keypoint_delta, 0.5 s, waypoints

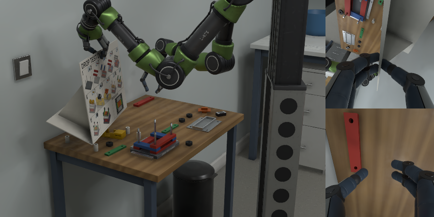R -53 757 2406, 0 100 -1, 91 0 -40, 41, tips 0 -30 145, 12 29 147, -12 29 147. L -240 448 1877, 24 84 48, -96 13 25, 0, tips 0 7 144, 12 -7 146, -12 -6 146. Base. Camera 848, 0 34 94, 100 0 0

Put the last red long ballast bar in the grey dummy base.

R456523560508500507491501496t500500500i500500500m500500500 L500499500t500475486i500522488m500523487 B500500500
